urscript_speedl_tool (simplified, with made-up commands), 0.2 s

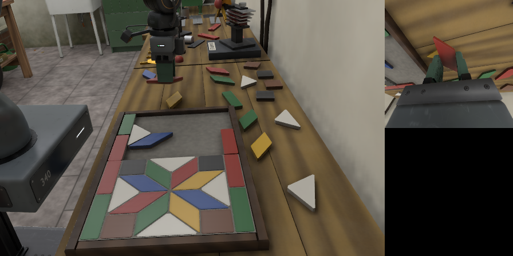R -85 306 810, -4 100 -4, 9 5 100, 30. Camera 365, -3 50 87, 100 6 0

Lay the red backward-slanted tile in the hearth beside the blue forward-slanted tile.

speedl(in_tool([-0.007, -0.200, 0.007, 0.05, 0.03, 0.69]), a=5)
rq_move(190)
